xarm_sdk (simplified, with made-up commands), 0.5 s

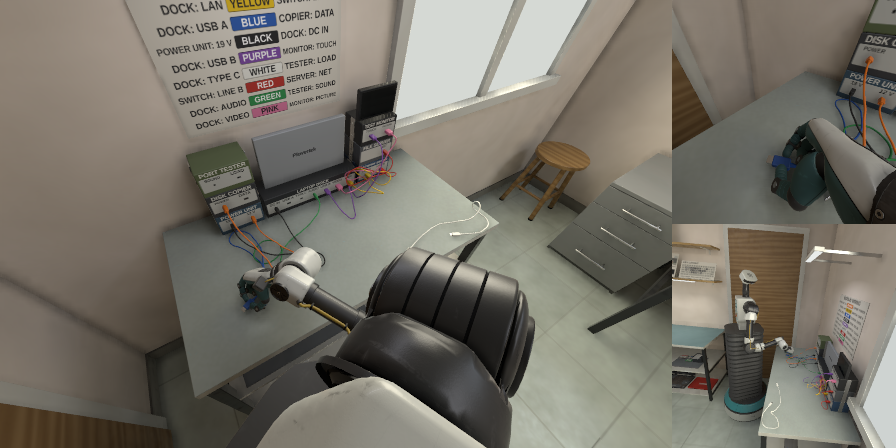R 401 -195 818, 6 54 -84, 99 -11 0, 5, tips 19 32 107, 18 59 108, 6 45 62, -10 44 56, -22 42 50. Base. Head -56 48. Camera 40 -69 1496, 36 -55 -75, -83 -56 1
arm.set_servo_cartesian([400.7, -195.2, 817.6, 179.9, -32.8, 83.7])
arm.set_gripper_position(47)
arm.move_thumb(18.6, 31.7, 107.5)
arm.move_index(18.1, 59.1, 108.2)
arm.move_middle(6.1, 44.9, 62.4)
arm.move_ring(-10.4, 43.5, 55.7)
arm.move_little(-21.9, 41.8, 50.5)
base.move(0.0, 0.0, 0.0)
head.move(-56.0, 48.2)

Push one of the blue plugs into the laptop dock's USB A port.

arm.set_servo_cartesian([410.6, -236.5, 907.0, 178.2, -34.4, 65.8])
arm.set_gripper_position(0)
arm.move_thumb(18.7, 44.2, 101.0)
arm.move_index(20.1, 47.1, 101.6)
arm.move_ring(-10.6, 43.8, 55.6)
arm.move_little(-21.3, 41.3, 50.7)
base.move(0.1, 0.0, 0.0)
